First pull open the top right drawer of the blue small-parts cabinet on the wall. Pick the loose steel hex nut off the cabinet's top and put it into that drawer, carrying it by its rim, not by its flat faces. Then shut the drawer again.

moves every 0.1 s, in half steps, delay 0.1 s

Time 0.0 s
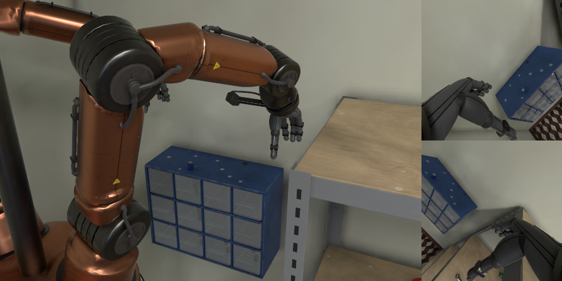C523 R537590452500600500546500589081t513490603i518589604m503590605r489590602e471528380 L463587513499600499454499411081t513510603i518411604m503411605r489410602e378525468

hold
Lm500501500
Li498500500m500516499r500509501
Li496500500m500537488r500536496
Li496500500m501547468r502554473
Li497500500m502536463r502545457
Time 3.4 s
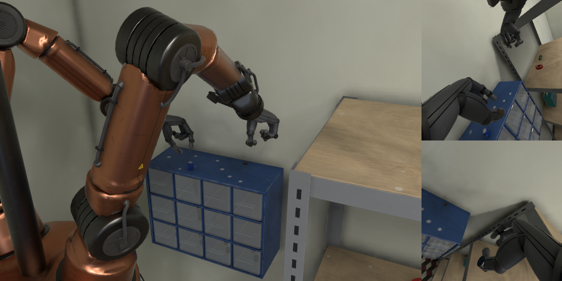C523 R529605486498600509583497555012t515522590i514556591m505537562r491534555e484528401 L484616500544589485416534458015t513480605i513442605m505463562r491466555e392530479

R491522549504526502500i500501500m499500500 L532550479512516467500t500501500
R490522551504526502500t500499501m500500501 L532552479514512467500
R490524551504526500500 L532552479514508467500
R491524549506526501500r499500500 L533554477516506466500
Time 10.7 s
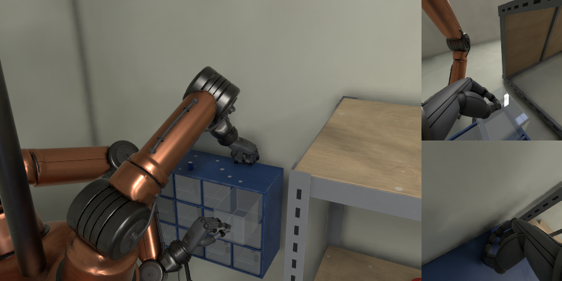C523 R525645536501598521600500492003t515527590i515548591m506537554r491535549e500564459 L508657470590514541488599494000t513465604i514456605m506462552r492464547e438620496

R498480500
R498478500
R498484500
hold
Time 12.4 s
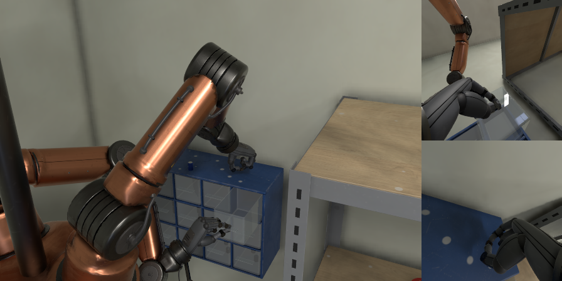C523 R520640515498599512590497543003t515527590i515548591m506538553r491535547e503547438 L508657470590514541488599494000t513465604i514456605m506462552r492464547e438620496

R487498454492464497500 Lt505463474i509537469
R489496455492464497500
R489496455494462497500
R487498454494462497500
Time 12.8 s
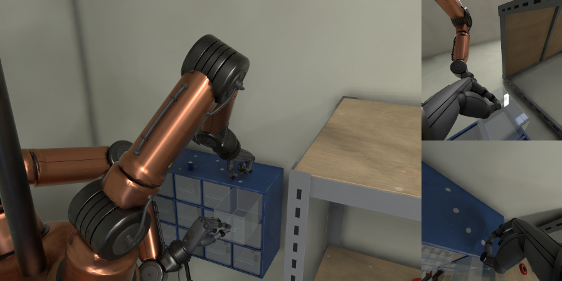C523 R518640505498600506574497567003t515527590i515548591m506538553r491535547e502541428 L508657470590514541488599494000t513465604i514456605m506462552r492464547e438620496

R487498454494464497500
R489498455494464497500
R489502457494466497500
R489512457494470497500
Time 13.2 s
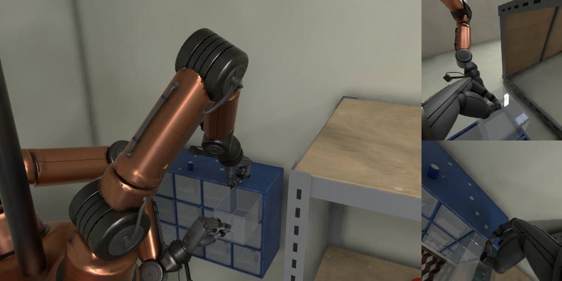C523 R515640495499600502553499585003t515527590i515548591m506538553r491535547e500538419 L508657470590514541488599494000t513465604i514456605m506462552r492464547e438620496

R490536461496482498500
R491562469
R496582483
R498590496
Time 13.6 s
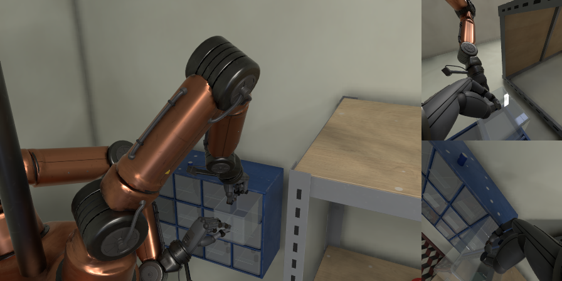C523 R514652488500600500546500589003t515527590i515548591m506538553r491535547e509545418 L508657470590514541488599494000t513465604i514456605m506462552r492464547e438620496

R500580500
R500564500
R498544500
R498526500
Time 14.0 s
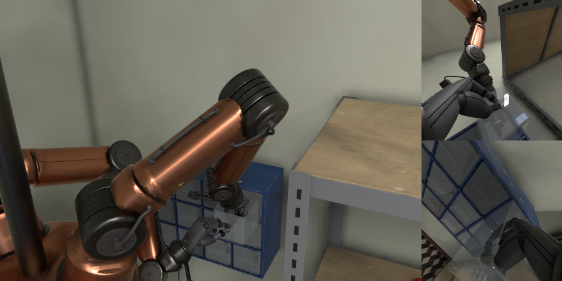C523 R514667488500600500546500589003t515527590i515548591m506538553r491535547e520558422 L508657470590514541488599494000t513465604i514456605m506462552r492464547e438620496

R500510500
hold
hold
Rt501503499i501497498
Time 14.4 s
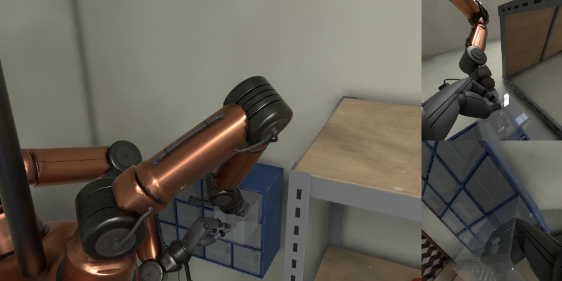C523 R514668488500600500547500589003t514527590i515548591m506538553r491535547e520560423 L508657470590514541488599494000t513465604i514456605m506462552r492464547e438620496

R498496500t500499500i500499500
R498488500t500498500i500502500
R498478502t499495501i499505500
R500458502t499496500
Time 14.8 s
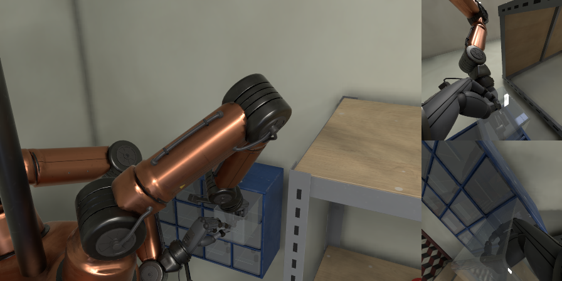C523 R514666488500600500546500589006t514525590i515550591m506538553r491535547e519557422 L508657470590514541488599494000t513465604i514456605m506462552r492464547e438620496

R500438500t500499500i499505500m500499504r500499504
R498418500m500499506r500498505
R498404500m500499507r500498505 L500500502
R500398498m500500505r500500505 L505500513e489508511
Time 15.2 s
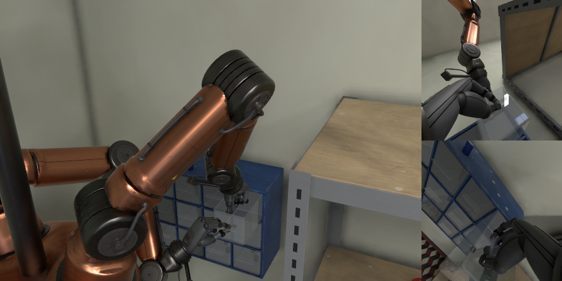C523 R514652488500600500547500589009t514524590i515554591m506536557r491534551e512547418 L508657470590514541488599494000t513465604i514456605m506462552r492464547e438620496

R501402494m500500504 L511500525e478514522
R503418492 L516500536e471516527
R503434490r500500501 L518502540e471514525
R505444489 L521502545e480508518
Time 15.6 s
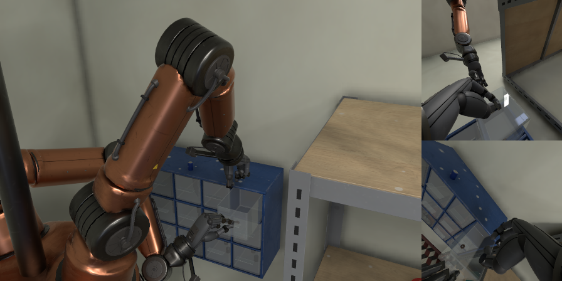C523 R514630486500600500546499589009t514524590i515555591m506536562r491534555e492531409 L512657476590514541488599494000t513465604i514456605m506462552r492464547e433623501

R503454488 L524502553
R503466490 L529500562
R503482494 L531500564
L528500559
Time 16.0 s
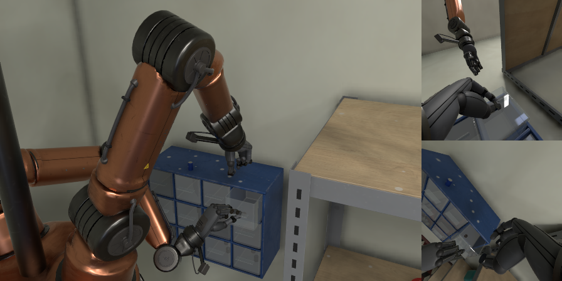C523 R515623484500600500546500589009t514524590i515555591m506536562r491534555e487529403 L518657488590513541488599494000t513465604i514456605m506462552r492464547e431622503

L521500547
L514502536
L509502525
L506500517
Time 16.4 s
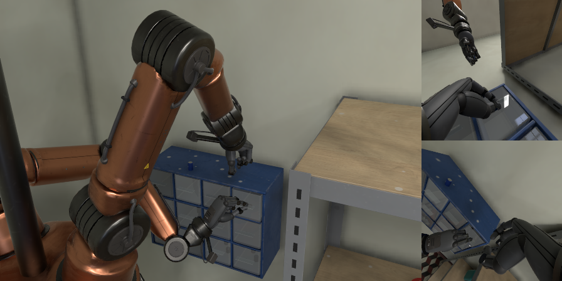C523 R515623484500600500546500589009t514524590i515555591m506536562r491534555e487529403 L522657496590513541488599494000t513465604i514456605m506462552r492464547e430622504

R498500502 L501500510
hold
hold
hold
hold
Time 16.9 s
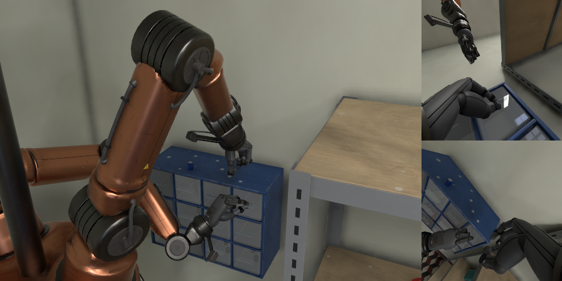C523 R515623484500600500546500589009t514524590i515555591m506536562r491534555e487529403 L522657496590514541488599494000t513465604i514456605m506462552r492464547e430622504

R500500504
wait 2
Lt504464477i508536471
L499502508t501481491i504520489
L497502508t500501500i500499500
R500500504 L495502508t500502500i500497500
L493502505t500504500i500496500
L484500498t500513500i499489500m500501502r500501502
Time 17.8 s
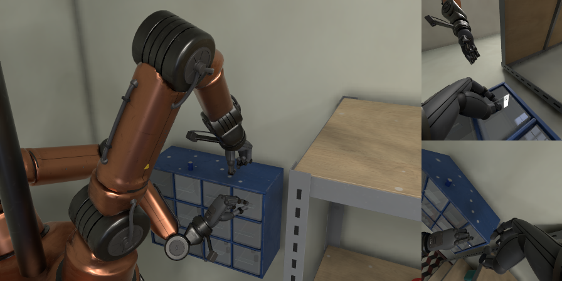C523 R515623484500600500546500589009t514524590i515555591m506536562r491534555e487529404 L521657496590514541487599494000t513467604i514452605m506462552r492464547e430622504

L471498489t499524500i498474499m500501504r500501504
L458498475t499522500i498475499m500501507r500501504
L449498466i499486500m500500507r500501505
L446498464r500501504
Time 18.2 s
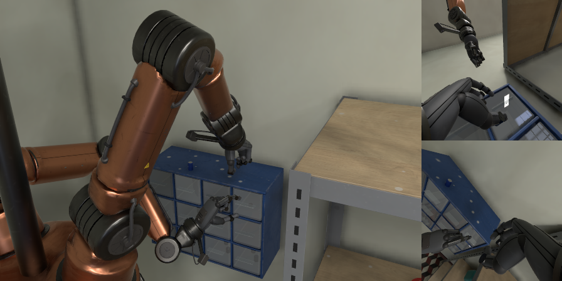C523 R515623484500600500546500589009t514524590i515555591m506536562r491534555e487529404 L513657492590514541487599494031t512490604i512428604m506464559r492466551e428621507

L449500466i500502501m500500503r500501504e478512514
L461500474e476518514
L472500483m500500501e483514508
L487498491e491504505
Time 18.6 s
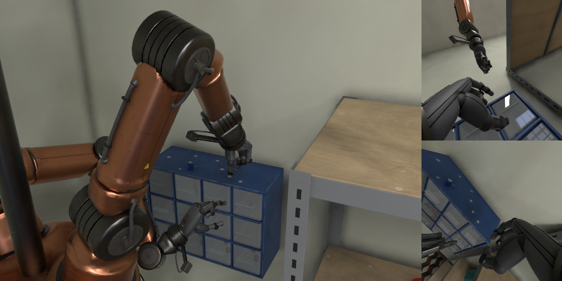C523 R515623484500600500546500589009t514524590i515555591m506536562r491534555e487529404 L504657486590514541487599494033t512492604i512429605m506464562r492467555e424623509

hold
L500500500
hold
hold
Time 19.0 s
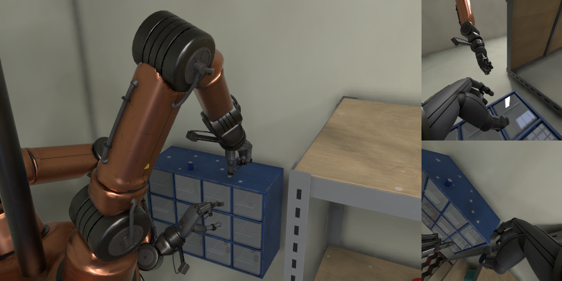C523 R515623484500600500546500589009t514524590i515555591m506536562r491534555e487529404 L503657486590514541487599494033t512492604i512430605m505463562r492467555e423623509

hold
hold
hold
hold
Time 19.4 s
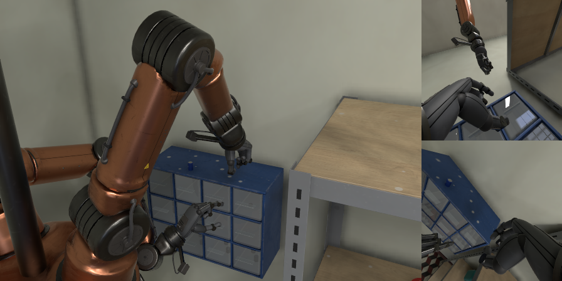C523 R515623484500600500546500589009t514524590i515555591m506536562r491534555e487529404 L503657486590514541487599494033t512492604i512430605m505463562r492467555e423624509

hold
hold
hold
hold
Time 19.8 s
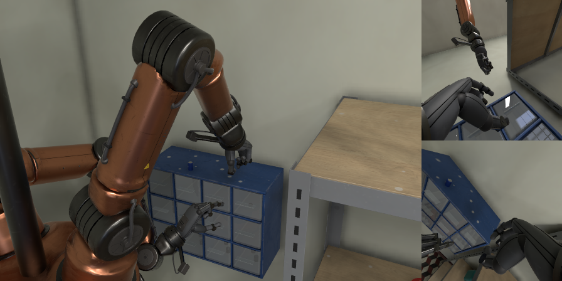C523 R515623484500600500546500589009t514524590i515555591m506536562r491534555e487529404 L503657486590514541487599494033t512492604i512430605m505463562r492467555e423624509

done
